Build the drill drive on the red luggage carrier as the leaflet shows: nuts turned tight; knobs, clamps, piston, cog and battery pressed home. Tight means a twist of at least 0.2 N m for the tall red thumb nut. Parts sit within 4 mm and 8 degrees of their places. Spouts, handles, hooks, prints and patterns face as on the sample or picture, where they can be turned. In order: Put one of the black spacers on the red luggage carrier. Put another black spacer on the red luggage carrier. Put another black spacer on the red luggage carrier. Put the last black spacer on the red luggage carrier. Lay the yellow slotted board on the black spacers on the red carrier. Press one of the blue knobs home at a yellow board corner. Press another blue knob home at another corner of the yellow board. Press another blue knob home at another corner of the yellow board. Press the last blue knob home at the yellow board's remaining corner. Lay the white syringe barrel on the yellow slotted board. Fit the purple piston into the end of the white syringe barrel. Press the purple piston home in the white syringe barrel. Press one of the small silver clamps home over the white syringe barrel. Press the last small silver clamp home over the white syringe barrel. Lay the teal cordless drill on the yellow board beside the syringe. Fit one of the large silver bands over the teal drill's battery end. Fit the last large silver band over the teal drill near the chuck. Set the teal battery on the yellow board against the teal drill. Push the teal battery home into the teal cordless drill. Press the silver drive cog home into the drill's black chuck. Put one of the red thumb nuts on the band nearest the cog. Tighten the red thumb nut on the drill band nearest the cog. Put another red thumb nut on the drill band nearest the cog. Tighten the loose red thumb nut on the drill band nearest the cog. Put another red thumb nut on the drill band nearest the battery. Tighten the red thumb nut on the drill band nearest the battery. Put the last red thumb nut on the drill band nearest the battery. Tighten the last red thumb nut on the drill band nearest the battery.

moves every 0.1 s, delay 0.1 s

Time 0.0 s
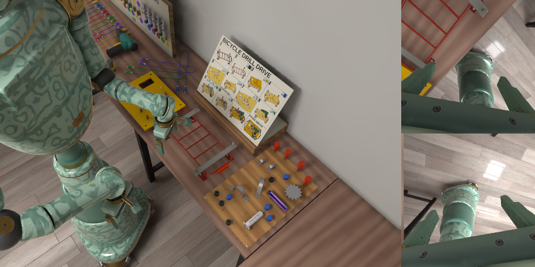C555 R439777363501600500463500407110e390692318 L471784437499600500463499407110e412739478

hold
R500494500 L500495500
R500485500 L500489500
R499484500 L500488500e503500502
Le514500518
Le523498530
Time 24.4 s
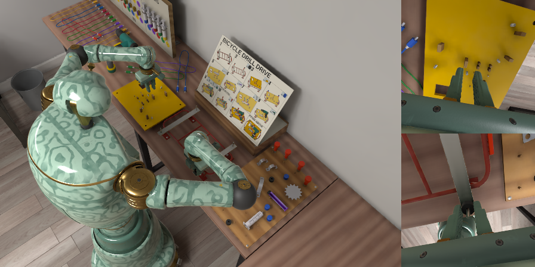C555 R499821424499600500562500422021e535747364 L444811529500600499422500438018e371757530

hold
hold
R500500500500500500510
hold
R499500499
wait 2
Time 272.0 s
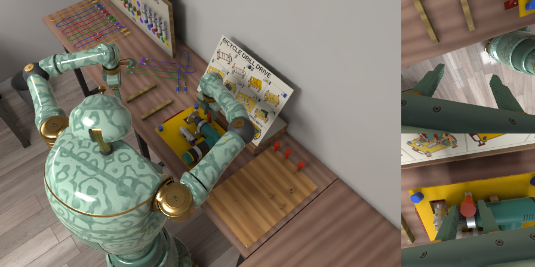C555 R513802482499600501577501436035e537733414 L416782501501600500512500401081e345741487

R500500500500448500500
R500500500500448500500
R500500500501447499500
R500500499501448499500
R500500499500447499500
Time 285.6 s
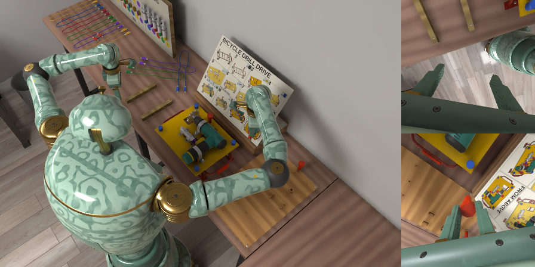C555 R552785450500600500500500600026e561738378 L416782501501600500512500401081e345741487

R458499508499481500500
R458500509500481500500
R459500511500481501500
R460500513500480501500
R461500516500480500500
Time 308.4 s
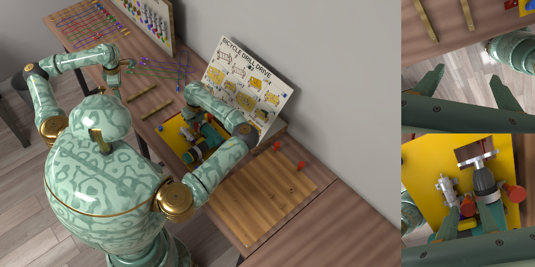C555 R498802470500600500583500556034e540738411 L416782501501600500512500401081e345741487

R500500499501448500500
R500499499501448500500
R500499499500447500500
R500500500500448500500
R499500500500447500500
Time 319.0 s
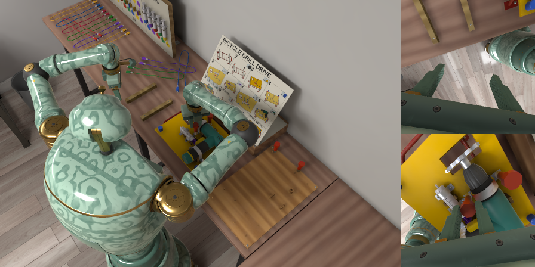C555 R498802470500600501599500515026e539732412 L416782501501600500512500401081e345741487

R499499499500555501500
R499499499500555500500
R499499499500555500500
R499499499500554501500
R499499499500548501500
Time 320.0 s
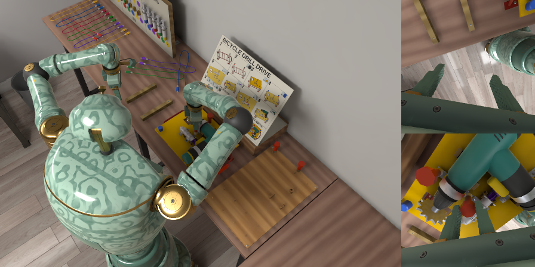C555 R498802470500600500505500400026e533717413 L416782501501600500512500401081e345741487

hold
R499500499500501500511
hold
R500500499
hold
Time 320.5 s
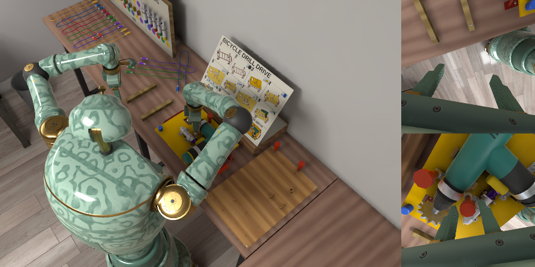C555 R497802470500600500501500400037e532717413 L416782501501600500512500401081e345741487

hold
R500499499
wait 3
R501494499
R504489498500499500500
R516487494501495500500
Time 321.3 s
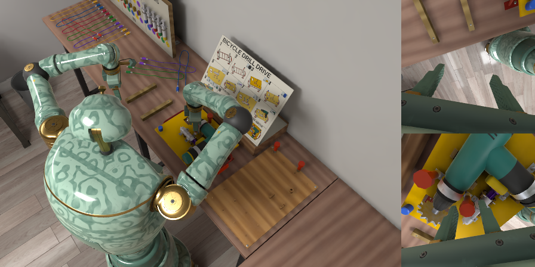C555 R498801469500600500501500400037e533716413 L416782501501600500512500401081e345741487

R529488489501490500500
R540493485502485500500
R547498483502482500500
R549502482502481499500
R550503482503481498500
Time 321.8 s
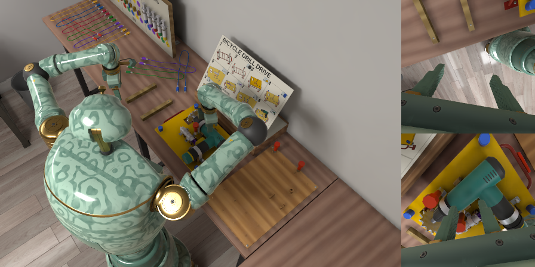C555 R514797463500600503522503402037e545717401 L416782501501600500512500401081e345741487

R549503481503481498500
R548502482502481499500
R548502483502481498500
R550503482502481498500
R550502482503481498500
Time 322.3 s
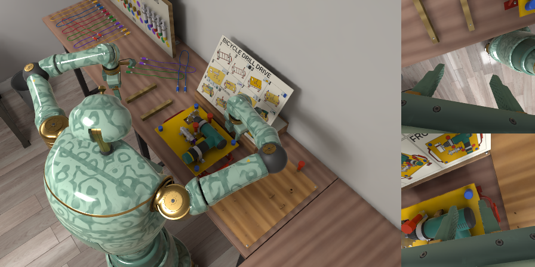C555 R541798454500600508555507416037e558725381 L416782500501600500512500401081e345741487

R549503482503481497500
R549502482502481497500
R549503482502480497500
R548502483503481497500
R549502482503481496500
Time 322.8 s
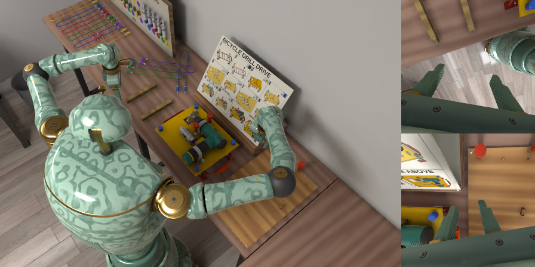C555 R568800444500599513581507441037e563732366 L416782501501600500512500401081e345741487

R549502482502481496500
R549503483502481496500
R549503483503481496500
R549504482503481495500e501507499
R543507484502483496500e500507505
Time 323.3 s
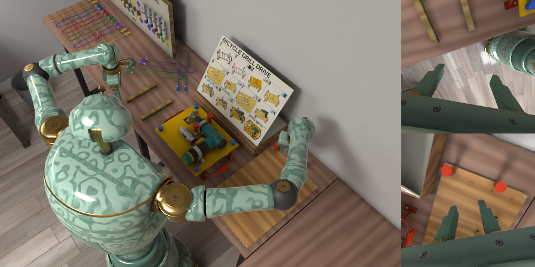C555 R594801435501598518596504473037e564738360 L416782501501600500512500401081e345741487

R535509488502486496500e500507508
R521511493501492497500
R509511497
R502506500
hold
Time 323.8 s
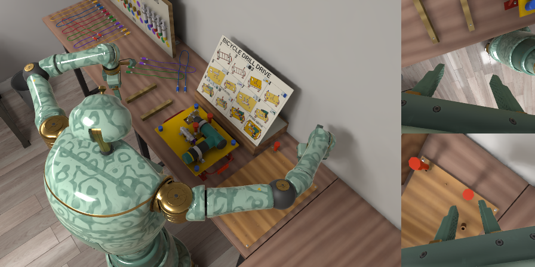C555 R610807429501598520600500493037e564742362 L416782500501600500512500401081e345741487

hold
hold
R500503501
R500508502
R500515504
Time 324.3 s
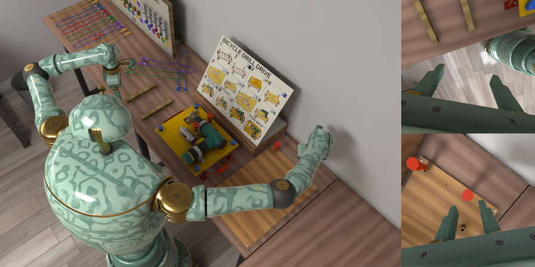C555 R610808429502598520600500493037e564742363 L416782500501600500512500401081e345741487

R500521505
R500523506
R500523505
R500517504
R500510502
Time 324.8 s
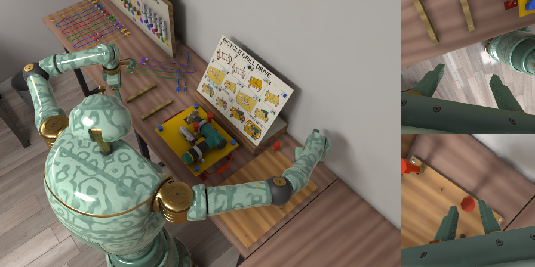C555 R610819432502598520600500493037e563748368 L416782501501600500512500401081e345741487

R499504501
hold
hold
R500500499500501500479
hold
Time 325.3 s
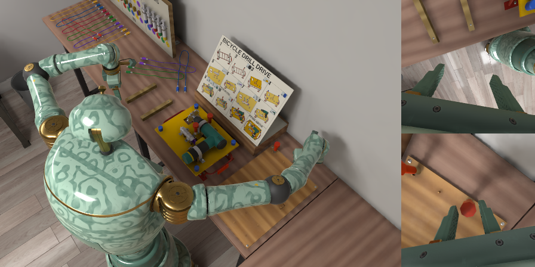C555 R610821433502598520600500493037e562749369 L416782501501600500512500401081e345741487

hold
hold
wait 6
R499494500
R496488500500498500500
R489484500500493499500
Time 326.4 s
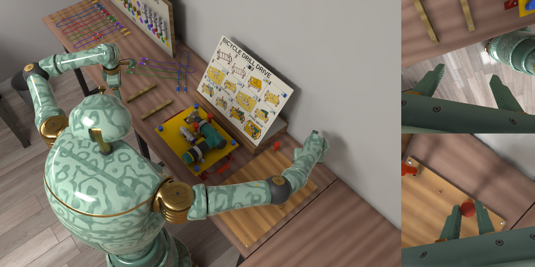C555 R610820433502598520600500493026e562749369 L416782501501600500512500401081e345741487

R481484500498488499500
R477487499497484498500
R474490500497482498500
R473493500497481498500
R473493500497481499500e500492492
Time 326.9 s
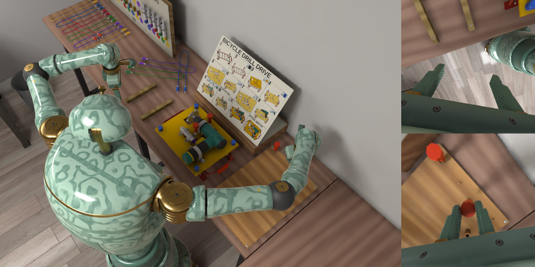C555 R599813433501599517598496519026e564745362 L416782501501600500512500401081e345741487

R472494500497481499500
R473494500498481499500
R473495500498480499500
R473494501497480499500
R472494501497481499500
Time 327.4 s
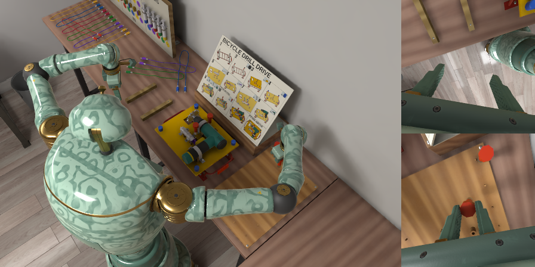C555 R585811433498599512585495553026e564742358 L416782500501600500512500401081e345741487

R472494500498481500500
R473495499498481500500
R473495500498481500500
R472494500498481500500
R472494500498481500500
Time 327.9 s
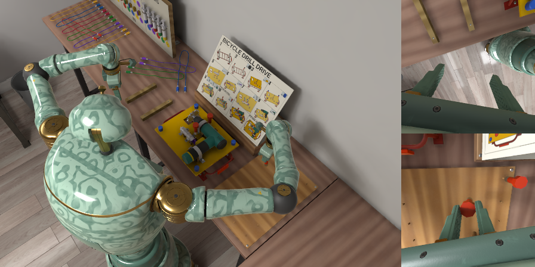C555 R570808433496600507561497580026e564741358 L416782500501600500512500401081e345741487

R473495500498481500500
R473495500498481501500e500496506
R473494501498481501500e499494508
R473494500498481501500
R473494500498481501500
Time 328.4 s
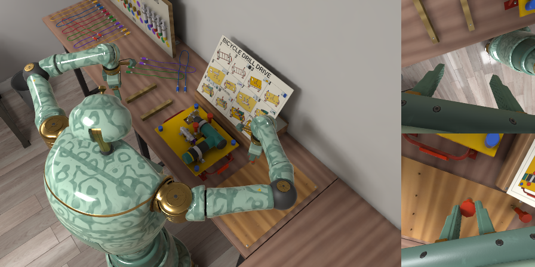C555 R555805434495600501529500596026e564739361 L416782501501600500512500401081e345741487

R472495500498481502500
R473494500498481502500
R473495500499480502500
R473494500499481502500
R472494500499481502500
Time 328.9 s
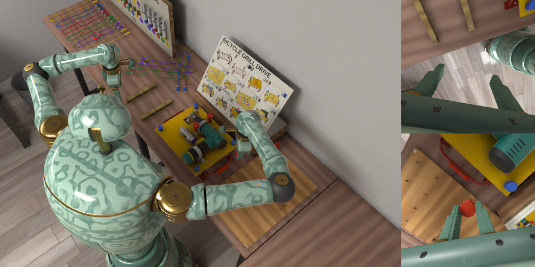C555 R542803434493600496496503600026e563738366 L416782501501600500512500401081e345740487

R473494500499481502500
R473495500499481503500
R473494500498481503500
R473494500499481503500
R473494500499481503500
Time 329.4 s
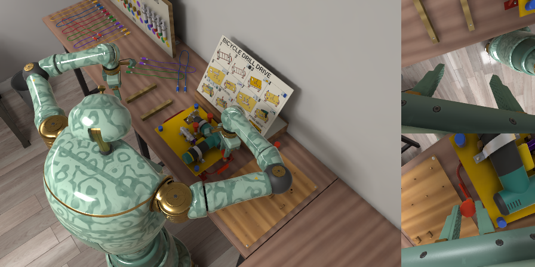C555 R527800434491599491461505592026e562738373 L416782500501600500512500401081e345740487

R473495500499482504500
R473495500499481504500
R473496500499481504500
R474496500500483504500
R477498500500485504500e495499514
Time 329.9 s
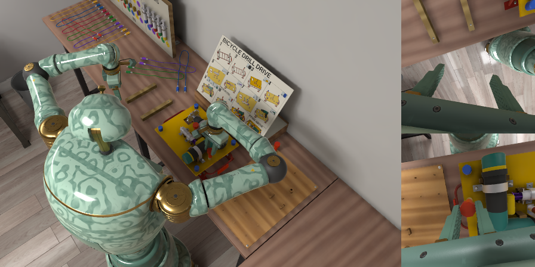C555 R511797434489598485428502570026e559738382 L416782501501600500512500401081e345740487

R483501500500490502500
R489503500500495501500
R495502499
R499501499
hold
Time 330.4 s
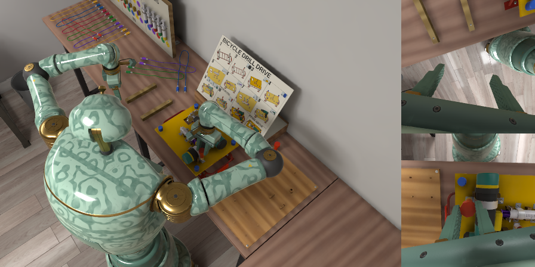C555 R505798434488598483420500560026e557738387 L416782501501600500512500401081e345741487

hold
hold
R501500499500500499500
R501501499
R501503499500500499500
R500504499
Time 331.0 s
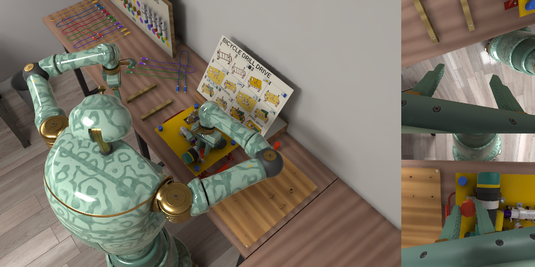C555 R505798434489598483420501560026e557738387 L416782500501600500512500401081e345741487

R500504499
R500504500
R500505500
R500505500
R500505499
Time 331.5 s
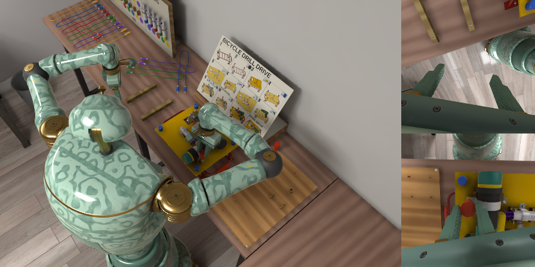C555 R505801434489598483420501560026e557740387 L416782501501600500512500401081e345741487

R500499500
hold
hold
hold
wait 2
R499500499500500500510
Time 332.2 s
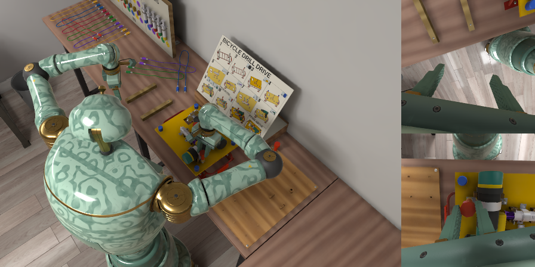C555 R505801434489598483420501560026e557740387 L416782500501600500512500401081e345741487

R499500499500500500509
hold
R500499500
hold
R500500500502500499500
R500500499504500497500
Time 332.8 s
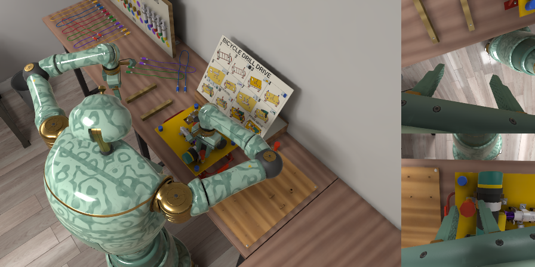C555 R505801434489598484420501560035e557740387 L416782501501600500512500401081e345741487

R500500499507500495500
R499500499510499493500
R499500500509499494500
R500500500507500496500
R500500500504500497500
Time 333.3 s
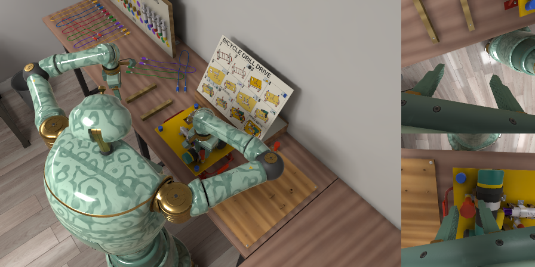C555 R505801434498600497419500559035e558740386 L416782500501600500512500401081e345741487

hold
hold
R500500500500500500482
hold
hold
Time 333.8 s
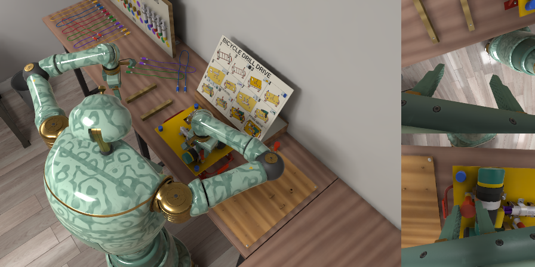C555 R505802434501600500419501559026e558740385 L416782500501600500512500401081e345741487

hold
R499500499500501500500
R500500499500516500500
R500500499500537500500
R500500499500549500500
R500500500500552500500
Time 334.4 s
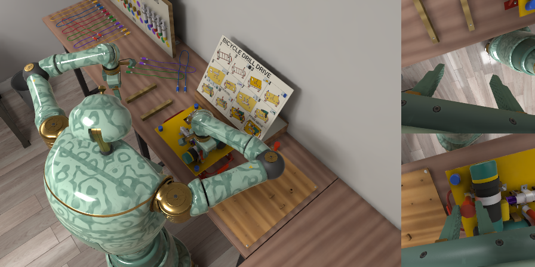C555 R505802434500600500445500584026e558738385 L416782501501600500512500401081e345741487

R500500500500553500500
R500500499500553500500
R500500499500553499500
R500500499500553499500
R500500499500553500500
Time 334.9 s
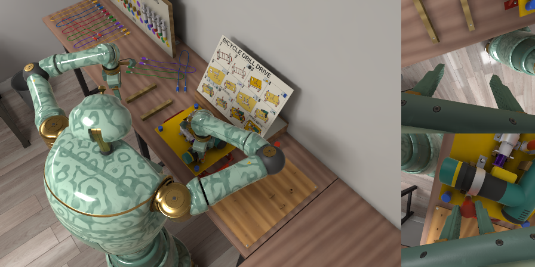C555 R505802434500600500539500592026e557731386 L416782501501600500512500401081e345741487

R500500499499552500500
R499500499499552499500
R499500499499553499500
R499500499500553500500
R499500499500552500500
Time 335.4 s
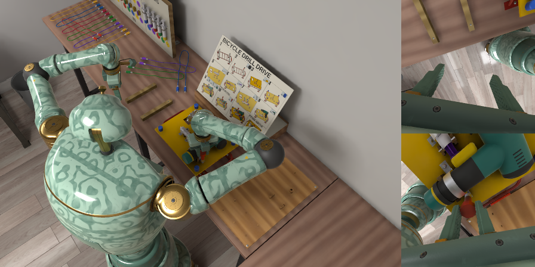C555 R505802434500600500598500518026e555724387 L416782501501600500512500401081e345741487

R499500499499553500500
R499500499499553500500
R499500499499553500500
R499500499499553500500
R499500499499553500500
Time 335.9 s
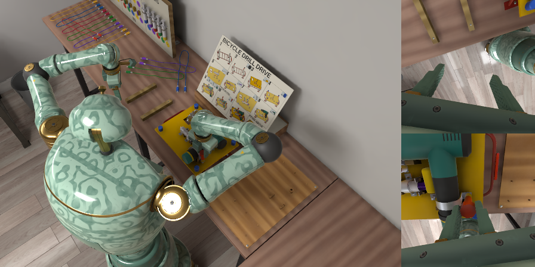C555 R505802434500600500576500435026e552716388 L416782500501600500512500401081e345741487

R499500499499552500500
R499500499499537500500
R499500499499516500500
hold
R499500499499500500500
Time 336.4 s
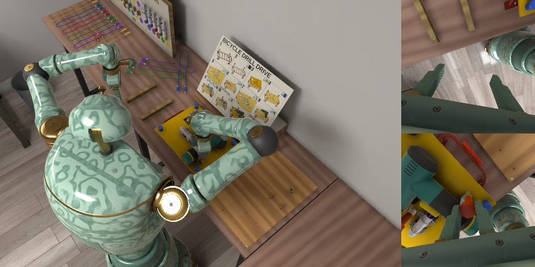C555 R505802434500600500514500401026e548709389 L416782501501600500512500401081e345741487

hold
R499500499499500500510
R499500499499500500509
hold
hold
R500499500500499500500
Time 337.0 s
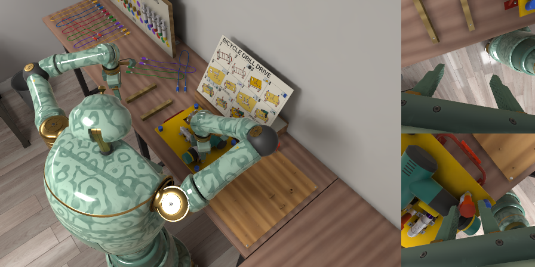C555 R505802434500600500513500401035e548709390 L416782501501600500512500401081e345741487

R500499500500484500500
R500499500500463500500
R500500500500451500500
R500500500500448500500
R500500499500447500500
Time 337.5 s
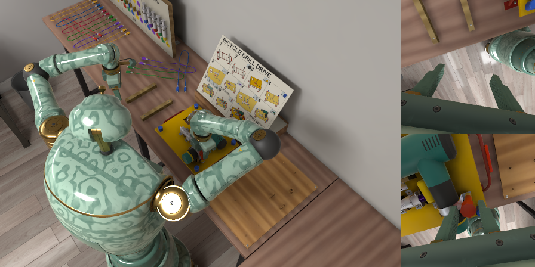C555 R505802434500600499564499423035e550713389 L416782501501600500512500401081e345741487

R500500499500448501500
R500500499500448501500
R500500500500448500500
R500500500500447500500
R499500500500447500500
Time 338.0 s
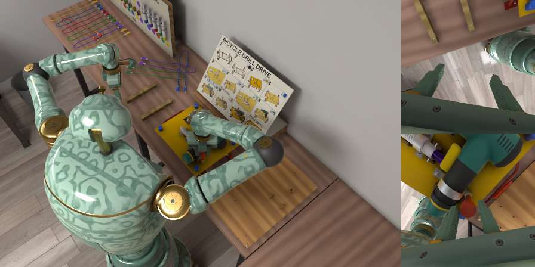C555 R505802434500600500600500510035e554721387 L416782500501600500512500401081e345741487

R499500499500448501500
R500500499500447501500
R500499500501447500500
R500499500501447500500
R500500500500448500500
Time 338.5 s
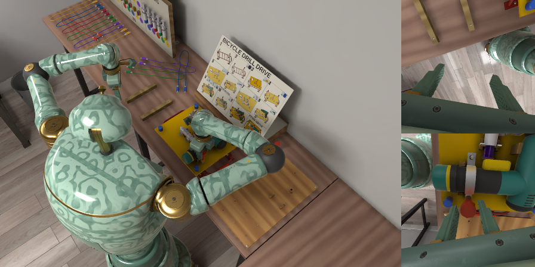C555 R505802434500600500547500588035e556729386 L416782501501600500512500401081e345741487

R500500499500448500500
R500500499500447500500
R500500499500447500500
R500500500500447500500
R500500500500447500500
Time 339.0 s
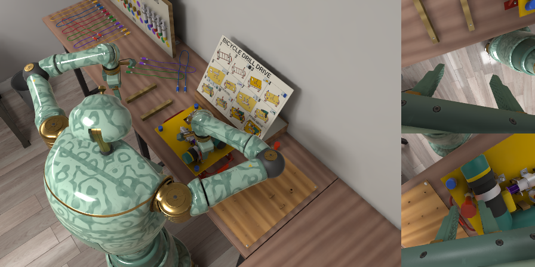C555 R505802434500600500453501588035e558736386 L416782500501600500512500401081e345741487

R500500500500447501500
R499499500500448501500
R499499499500448500500
R500500499501448500500
R500500500500448501500
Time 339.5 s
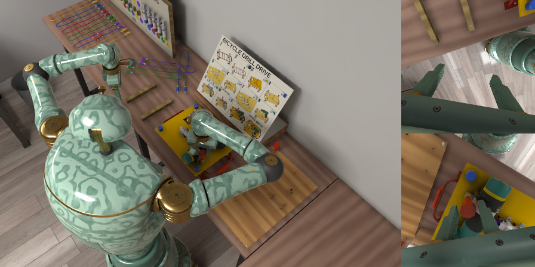C555 R505802434501600499400501510035e558743385 L416782501501600500512500401081e345741487

R500500500500447500500
R500500500500447500500
R500500499500448500500
R500500499500463500500
hold
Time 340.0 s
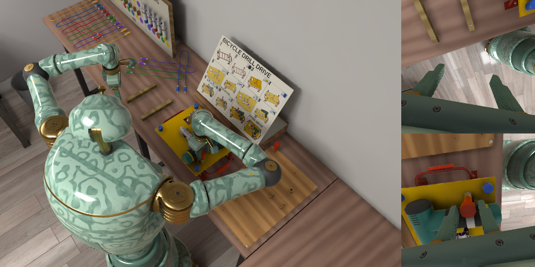C555 R505802434501600500434500425035e558750385 L416782501501600500512500401081e345741487

R499500500500497501500
R499499500500500500482
R500499500500500500500
hold
hold
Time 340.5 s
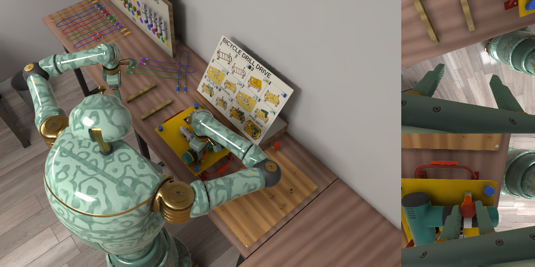C555 R505802434500600500440500420026e558751385 L416782501501600500512500401081e345741487

R500499499500501500500
R500499499500516500500
R499499499500537500500
R499499499500549500500
R500499499500552500500
R500499499500552499500
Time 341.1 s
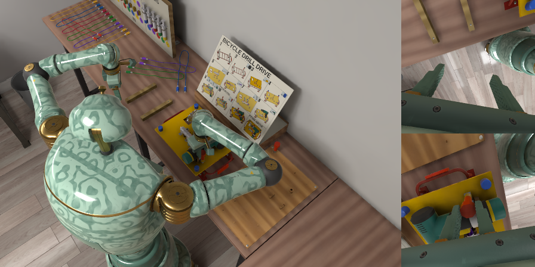C555 R505802434500600500411500455026e558748385 L416782501501600500512500401081e345741487

R499499499500552499500
R499499499500553499500
R499499499500553499500
R499499499499553499500
R499499499499553499500
